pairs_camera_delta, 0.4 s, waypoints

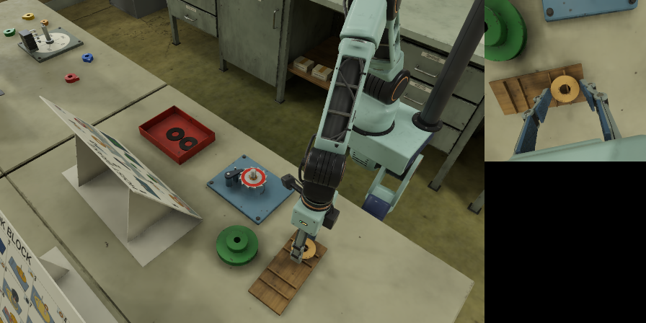R 152 201 894, -1 68 74, 57 -60 56, 65. Base. Camera 835, 0 -67 -74

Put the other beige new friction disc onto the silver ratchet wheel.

position x=+0 y=-2 z=-2 rotation rx=-0.1 ry=-0.1 rz=+0.0 grip=-11 | base forward=+0 left=+0 turn_left=+0.0
